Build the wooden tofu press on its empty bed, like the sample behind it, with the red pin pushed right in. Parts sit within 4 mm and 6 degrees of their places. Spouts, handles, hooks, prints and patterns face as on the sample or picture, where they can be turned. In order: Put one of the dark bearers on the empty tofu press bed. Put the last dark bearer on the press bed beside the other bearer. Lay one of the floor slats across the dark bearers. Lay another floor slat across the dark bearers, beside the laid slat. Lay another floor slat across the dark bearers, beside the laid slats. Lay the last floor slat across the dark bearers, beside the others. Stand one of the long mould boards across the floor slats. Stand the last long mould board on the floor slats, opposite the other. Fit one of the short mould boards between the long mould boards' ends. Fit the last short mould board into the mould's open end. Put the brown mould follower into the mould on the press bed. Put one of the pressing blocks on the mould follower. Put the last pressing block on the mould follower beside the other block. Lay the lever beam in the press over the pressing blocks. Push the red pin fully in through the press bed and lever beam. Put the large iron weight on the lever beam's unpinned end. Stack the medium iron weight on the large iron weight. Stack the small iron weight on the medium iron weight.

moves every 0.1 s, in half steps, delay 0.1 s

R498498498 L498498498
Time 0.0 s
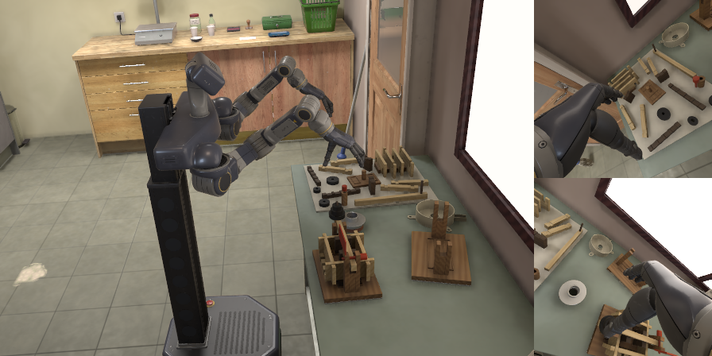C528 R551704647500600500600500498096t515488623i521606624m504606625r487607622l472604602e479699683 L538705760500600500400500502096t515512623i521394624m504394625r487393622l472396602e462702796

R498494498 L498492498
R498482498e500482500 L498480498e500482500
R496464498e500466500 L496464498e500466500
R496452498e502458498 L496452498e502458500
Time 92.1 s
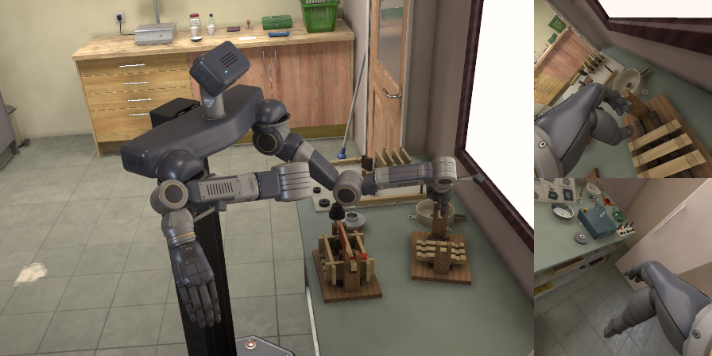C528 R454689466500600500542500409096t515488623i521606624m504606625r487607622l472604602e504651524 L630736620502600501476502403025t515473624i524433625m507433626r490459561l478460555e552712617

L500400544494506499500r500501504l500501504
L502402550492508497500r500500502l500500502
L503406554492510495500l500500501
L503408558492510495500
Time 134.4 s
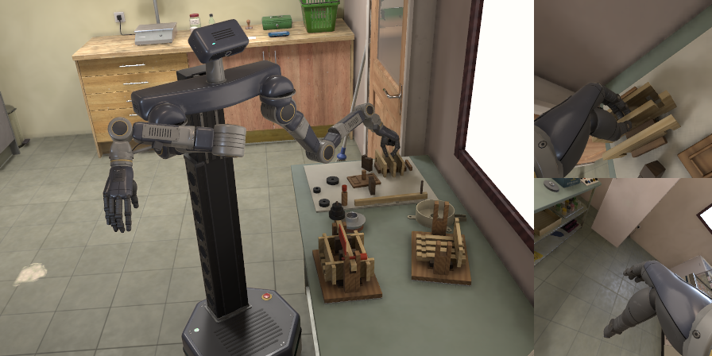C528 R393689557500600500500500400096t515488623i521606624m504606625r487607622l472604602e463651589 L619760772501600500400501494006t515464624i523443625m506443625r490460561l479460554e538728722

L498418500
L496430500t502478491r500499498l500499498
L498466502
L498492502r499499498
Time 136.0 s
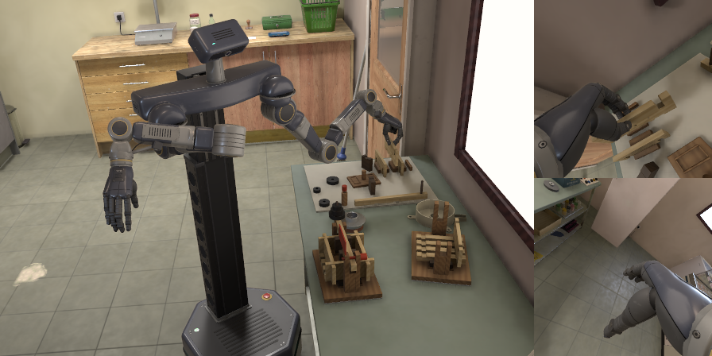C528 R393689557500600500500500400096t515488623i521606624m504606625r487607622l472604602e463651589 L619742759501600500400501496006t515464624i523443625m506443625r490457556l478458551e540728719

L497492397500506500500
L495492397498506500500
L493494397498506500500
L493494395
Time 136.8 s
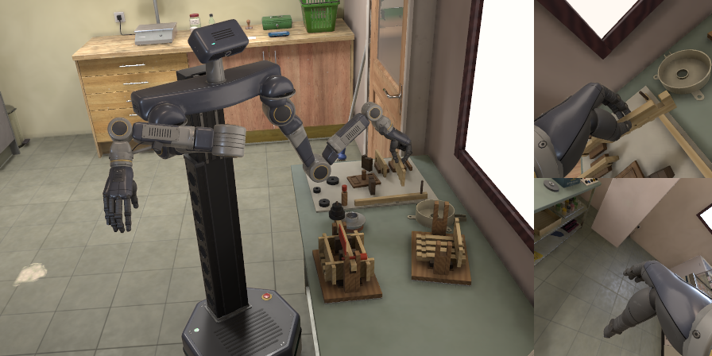C528 R393689557500600500500500400096t515488623i521606624m504606625r487607622l472604602e463651589 L617740712501600501400501504006t515464624i523443625m506443625r490457556l478458551e532737702

L491500397500506500500e486506481
L489500397500506500500e489504483
L489498397498506498500e496504480
L491498397498506498500e500502478
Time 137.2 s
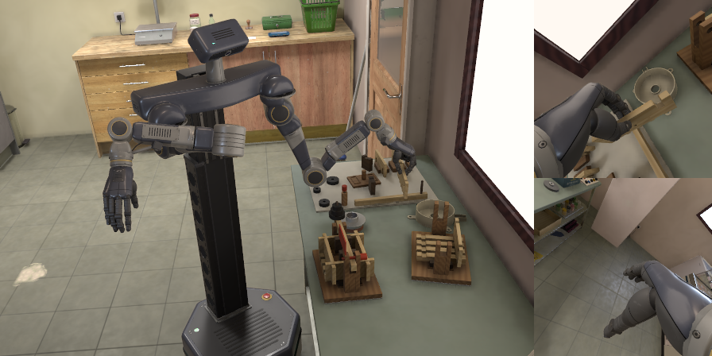C528 R393689557500600500500500400096t515488623i521606624m504606625r487607622l472604602e463651589 L614740689501600500400501508006t515464624i523443625m506443625r490457556l478458551e529738697

L493500397500506500500
L495500397500506500500
L495500397498506500500
L497498395
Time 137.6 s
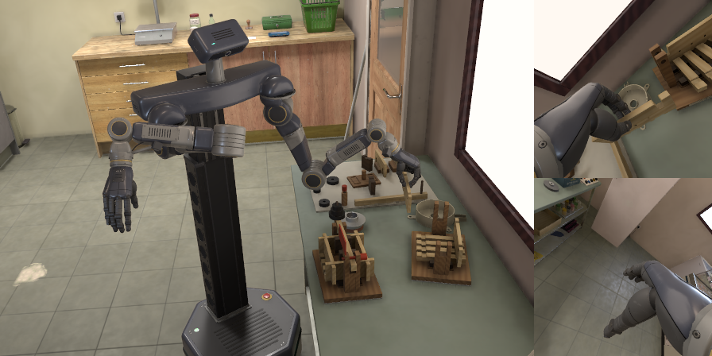C528 R393689557500600500500500400096t515488623i521606624m504606625r487607622l472604602e463651589 L613740665502600500401502513006t515464624i523443625m506443625r490457556l478458551e530738691

L497500395500504500500
L501500396500506498500
L503498398500508498500
L505498398t501479492i498511496
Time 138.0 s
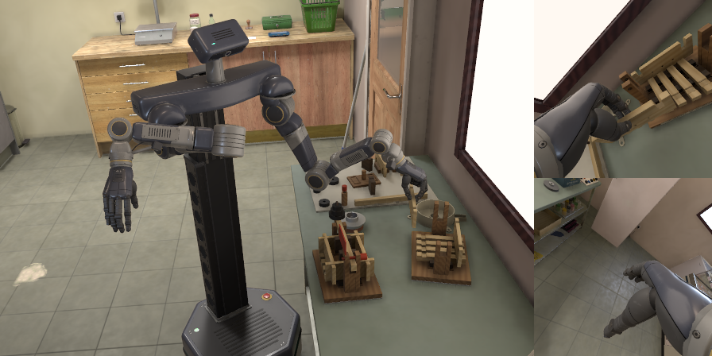C528 R393689557500600500500500400096t515488623i521606624m504606625r487607622l472604602e463651589 L613741641502600500401502517006t515464624i523443625m506443625r490457556l478458551e535735684

L507502398498506500500
L507506400498506498500e530470460
L506512410500506498500
L505530446
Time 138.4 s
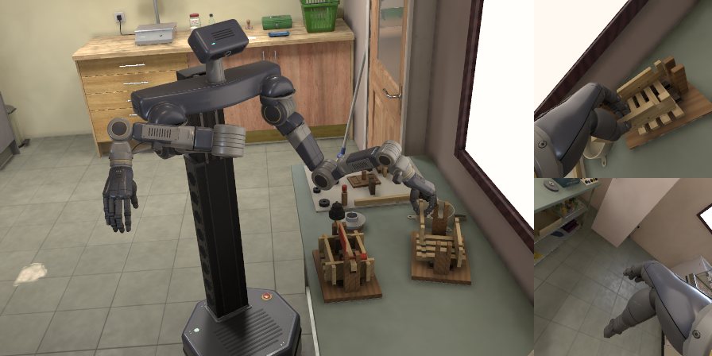C528 R393689557500600500500500400096t515488623i521606624m504606625r487607622l472604602e462651589 L614742618502600500402502521006t514464624i523443626m506443625r490457556l478458551e541729675

L499542484498502500500
L498530504
hold
hold
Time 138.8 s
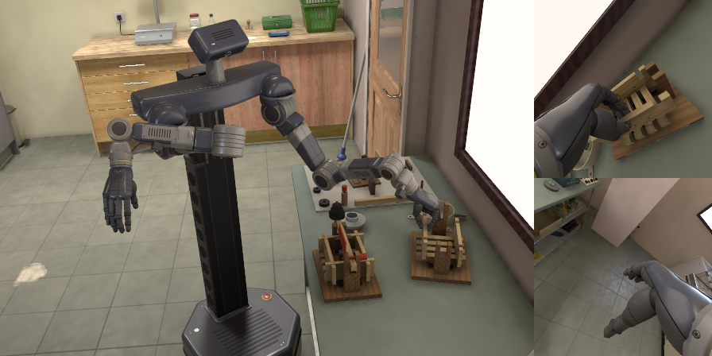C528 R393689557500600500500500400096t515488623i521606624m504606625r487607622l472604602e462651588 L615749611502600500403502523006t514464624i523443626m506443625r490457556l478458551e541729673

hold
Lr500502501
hold
L498498502r500502501
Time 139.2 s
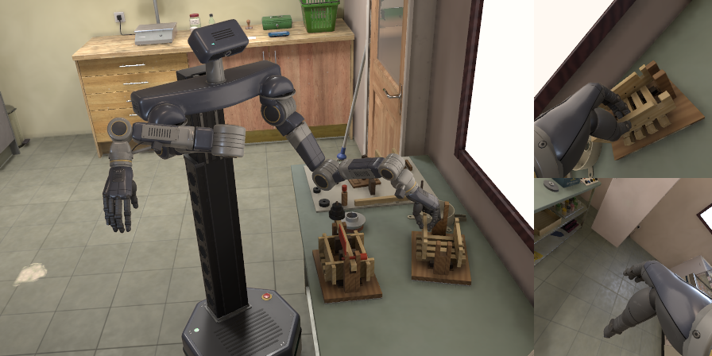C528 R393689557500600500500500400096t515488623i521606624m504606625r487607622l472604602e462651588 L615749611502600499403502523006t514464624i523443626m506443625r490458556l478458551e541729673

Lr500502501
Lr500502501
Lr500502501
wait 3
L498504500
L500508500498498498500
L500512502
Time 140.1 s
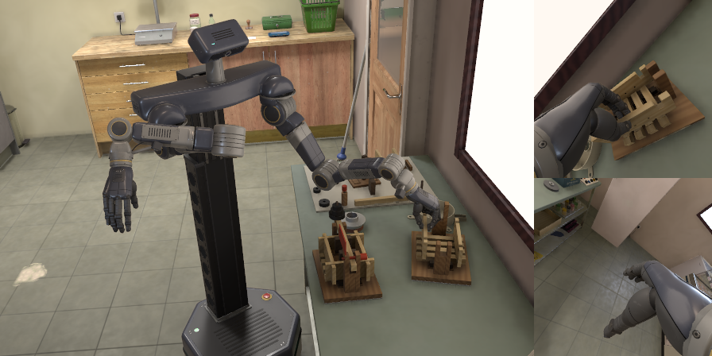C528 R393689557500600500500500400096t515488623i521606624m504606625r487607622l472604602e462651588 L615749611502600499403502523006t514464624i523443626m506443625r490461558l478458551e540729673

L498512502
L498512502
L498510500
L498508500
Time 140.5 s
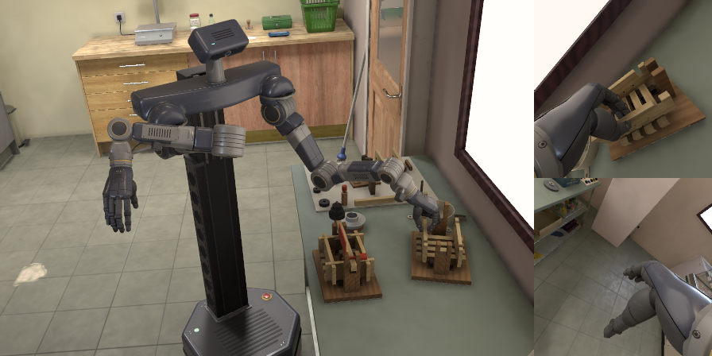C528 R393689557500600500500500400096t515488623i521606624m504606625r487607622l472604602e462651588 L615752611503600499403503522006t514464624i523443626m506443625r490461558l478458551e539730674

L498506502
hold
hold
L498502502t501489497i499506498m500505498
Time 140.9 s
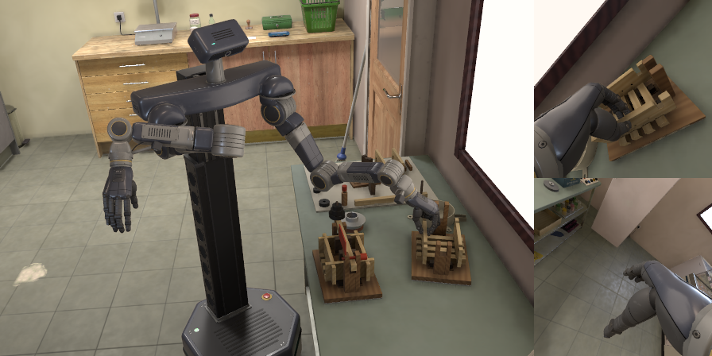C528 R393689557500600500500500400096t515488623i521606624m504606625r487607622l472604602e462651588 L615754611503600499403504522006t514465624i523443626m506443625r490461558l478458551e539730674

L500502502t499500500i500501500m500501500
Lt500501500i500498500m500499500
Lt500502500i500497500m500497500
Lt500503500i500496500m500496500
Lt501505500i500494500m500494500r500500502l500501501
Lt501504500l501503503
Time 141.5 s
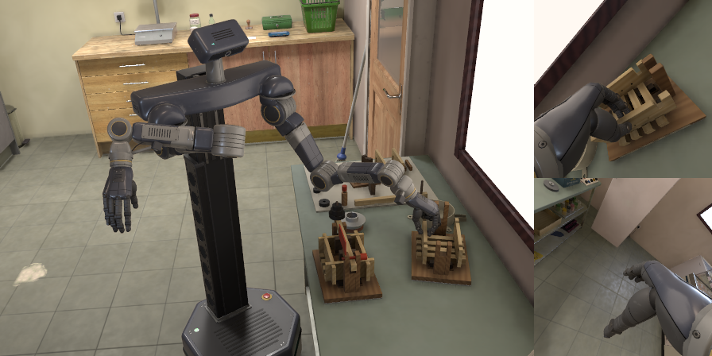C528 R393689557500600500500500400096t515488623i521606624m504606625r487607622l472604602e462651589 L615754611503600499403503522012t514467625i523440626m506440625r490461558l478458551e539730674

Lt501502500r500499505l500501504
Li501499500l500501503
Lr500500503l500501506
Lr500500502
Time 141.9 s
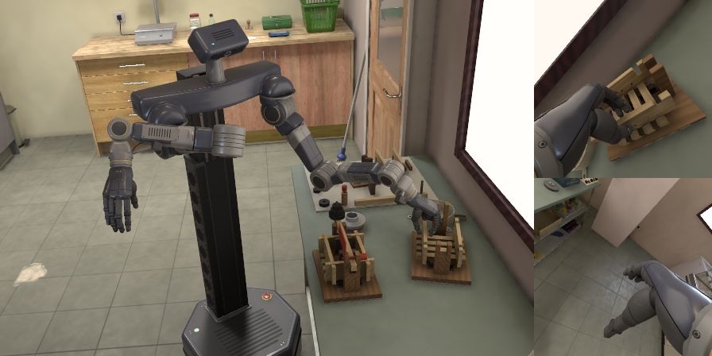C528 R393689557500600500500500400096t515488623i521606624m504606625r487607622l472604602e462651588 L615754611503600499403503522020t515471625i523436626m506436625r490461562l478460555e539730674

Lr500500502
L500496500
Lr500499501
L498492502r500499501
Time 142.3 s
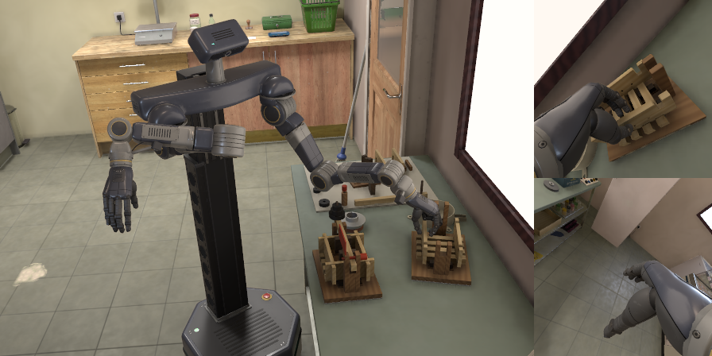C528 R393689557500600500500500400096t515488623i521606624m504606625r487607622l472604602e462651588 L615754611503600499403503522021t515471625i524436626m506436625r490461565l478461559e539730674

L498484502r500499501
L495474516
L486468543
L477468572500498500500
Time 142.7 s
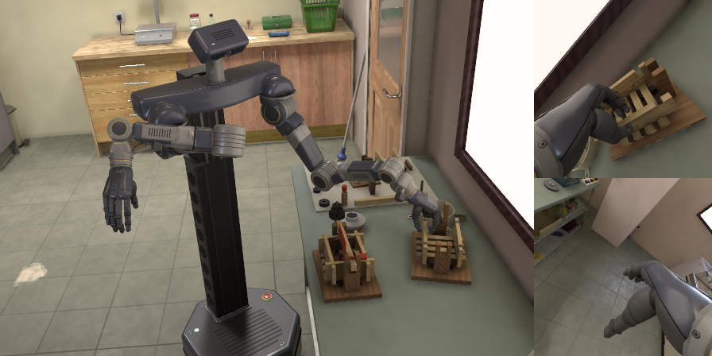C528 R393689557500600500500500400096t515488623i521606624m504606625r487607622l472604602e462651588 L615751612503600499403504522020t515471625i524436626m506436625r490460566l478461559e539730674

L472474592500496500500
L469480602502496500500
L471484604502496500500
L477490604502494500500
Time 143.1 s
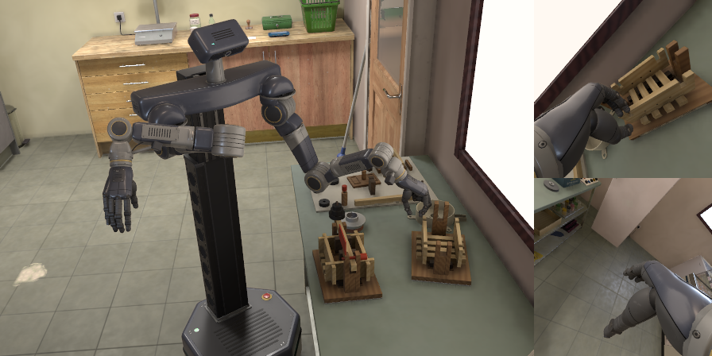C528 R393689557500600500500500400096t515488623i521606624m504606625r487607622l472604602e462651588 L610745631504600499402504520020t515471625i524436626m506436625r490460566l478461559e533736682

L482496607502494500500
L488500609502496500500
L494502610502496502500
L498506608502494502500
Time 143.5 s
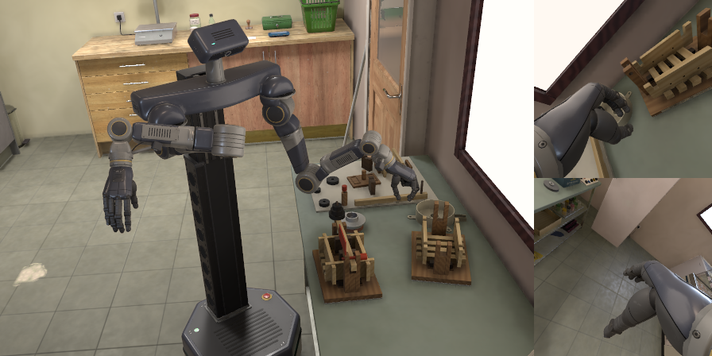C528 R393689557500600500500500400096t515488623i521606624m504606625r487607622l472604602e462651589 L606744654504600500401504516020t515471625i524436626m506436625r490460566l478461559e524741690

L503510607502494500500
L505512607502494500500e484504523
L507514605502494500500
L507516605504494500500
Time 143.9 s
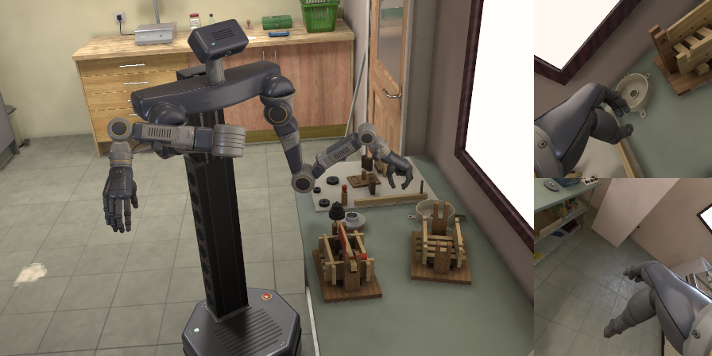C528 R393689557500600500500500400096t515488623i521606624m504606625r487607622l472604602e463651589 L607746678503600501401503512020t515471625i524436626m506436625r490460566l478461559e519742694

L509514605504494500500
L509514605504492500500
L507514607504492500500
L507512607504492500500
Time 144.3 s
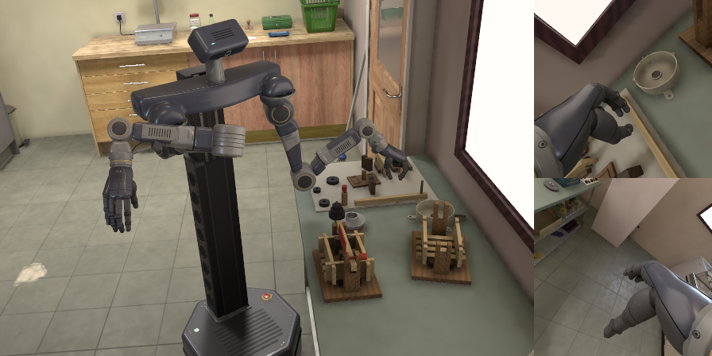C528 R393689557500600500500500400096t515488623i521606624m504606625r487607622l472604602e463651589 L609750702503600504400502507020t515471625i524436626m506436625r490460566l478461559e519742697

L505508607504492500500
L503506607504492500500
L501506606504492502500
L497504606504492502500
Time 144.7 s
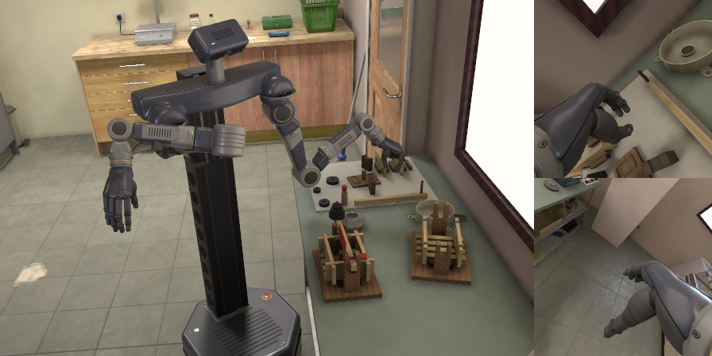C528 R393689557500600500500500400096t515488623i521606624m504606625r487607622l472604602e463651589 L611752726502600506400502501020t515471625i524436626m506436625r490460566l478461559e523741701

L495500606506492501500
L493500606506492501500e519486538
L491500604506492501500
L493506584504494500500
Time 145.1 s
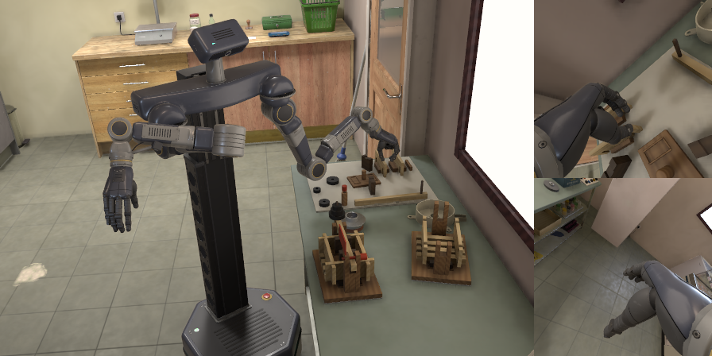C528 R393689557500600500500500400096t515488623i521606624m504606625r487607622l472604602e463651589 L611753749500600510400500495020t515471625i524436626m506436625r490460566l478461559e529737709

L493520554504496500500
L496522528
hold
hold
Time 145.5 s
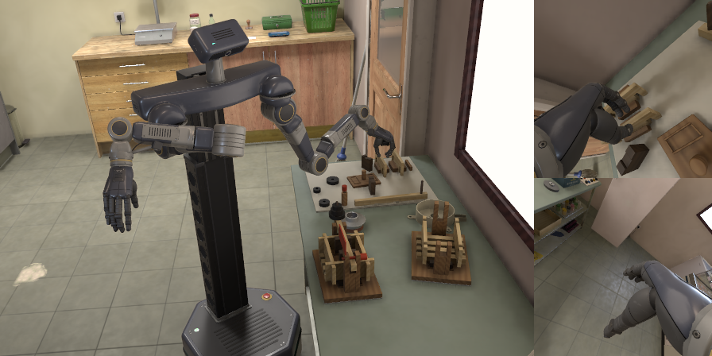C528 R393689557500600500500500400096t515488623i521606624m504606625r487607622l472604602e463651589 L610757763499599512400500492020t515471625i524436626m506436625r490460566l478461559e530736713

hold
hold
L498508500t500501500i500498500m500498500
L496516500
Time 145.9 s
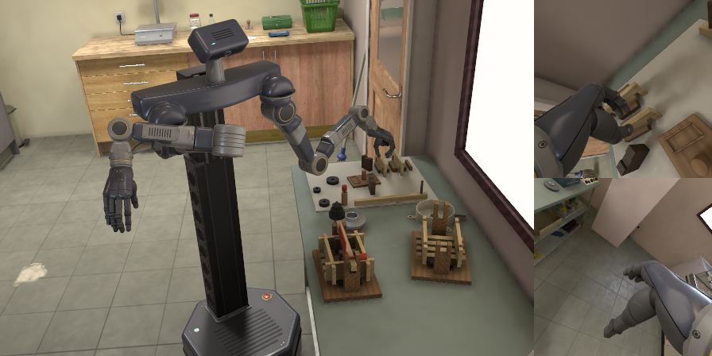C528 R393689557500600500500500400096t515488623i521606624m504606625r487607622l472604602e463651589 L610757763499599512400500492020t515471625i524436626m506436625r490460566l478461559e530736713

L496520500
L498522500
L498520500
L498514500
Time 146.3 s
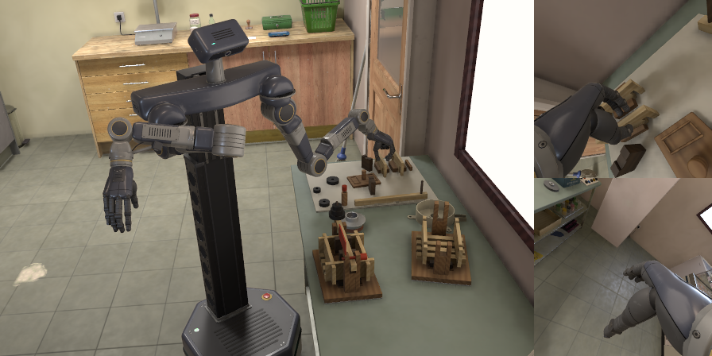C528 R393689557500600500500500400096t515488623i521606624m504606625r487607622l472604602e463651589 L610762763499599512400500492023t515472625i524434626m506434625r490460566l478461559e529737712

L498506500
hold
hold
Lt500495500i500505500m500504500
Lt500494500i500506500m500505500
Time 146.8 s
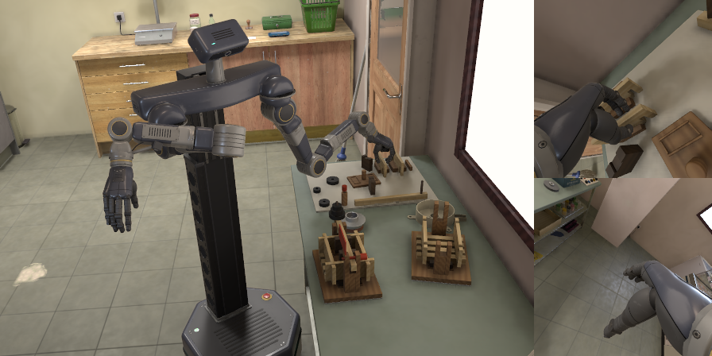C528 R393689557500600500500500400096t515488623i521606624m504606625r487607622l472604602e463651589 L610764763499599512400500492023t515472625i524434626m506434625r490460566l478461559e528737711

Lt500494500i500506500
Lt500495500i500507500m500505500
Lt500495500i500506500m500505500
Lt500497500m500505500
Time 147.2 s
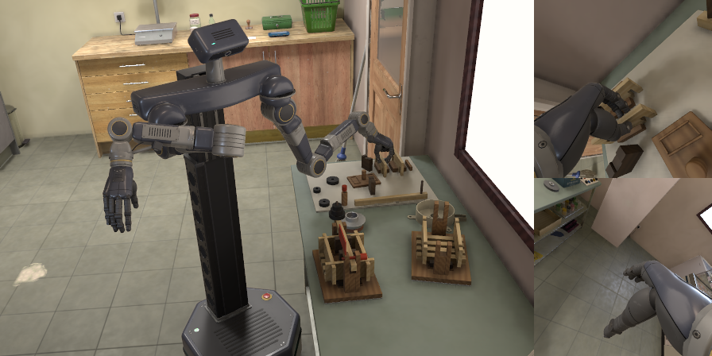C528 R393689557500600500500500400096t515488623i521606624m504606625r487607622l472604602e463651589 L610764763499599512400500492011t515466625i524441626m506439625r490460566l478461559e528737711

Lt500500499i499501499m500505500
Lt501492498i499506498m500502499
Lt502483494i498509497m500505497r500500498l501499498
Lt503474490i498512496m500508495r500500497
